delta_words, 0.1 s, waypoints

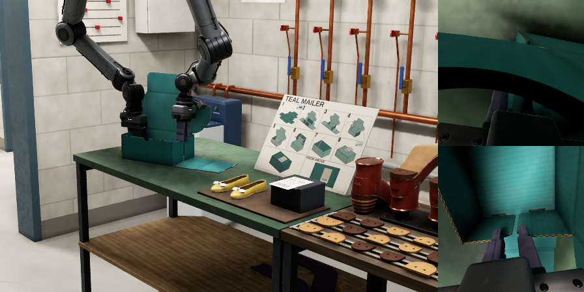R -134 510 2337, -6 99 -10, 48 12 87, 22. L -330 565 2453, 0 100 0, 87 0 -50, 13. Base. Camera 1405, 0 23 97, 100 -1 0

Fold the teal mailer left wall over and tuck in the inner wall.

R right 1 down 8 near 4 tipaway 0 open 1 L left 4 down 21 tipaway 0 close 3 B500500500
